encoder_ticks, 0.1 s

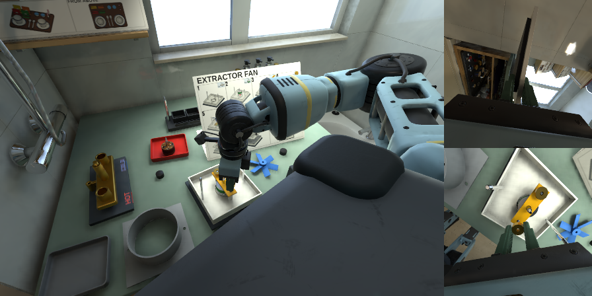R joints 105 65 -108 127 -96 78 -158, 347 -288 97, 0 0 -100, 65 -76 0, 23. L joints 45 86 -124 109 -115 -79 -110, 211 388 23, 87 -50 0, 0 1 100, 16. Torso joints 506. Base. Head -39 43. Camera 93 -52 556, 57 -46 -69, -63 -78 0
3247,2785,818,3492,951,2933,247,23,2563,3024,637,3292,737,1149,800,16,506,0,0,2048,1606,2541

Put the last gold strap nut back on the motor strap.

3227,2781,810,3487,930,2918,250,0,2562,3023,637,3291,736,1145,799,0,506,0,0,2048,1606,2541
